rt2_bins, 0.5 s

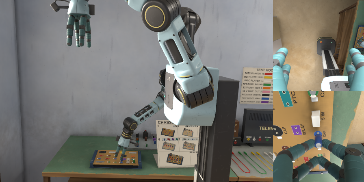R 339 -349 69, 29 -1 -96, 9 100 1, 9, tips 19 -13 130, 19 13 130, -19 5 128, -19 -5 127. L 460 181 730, 0 0 -100, 0 -100 0, 112, tips 19 66 131, 19 -66 131, -19 -66 131, -19 66 131. Base. Camera 296 959 702, -4 -99 -17, -100 3 3

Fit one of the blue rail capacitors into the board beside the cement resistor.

0 128 128 123 128 128 128 255 128 128 128 128 128 129 128 128 128 128 128 128 128 128 128 128 128 128 0 128 128 128 128 128 128 128 128 128 128 128 128 128 128 128
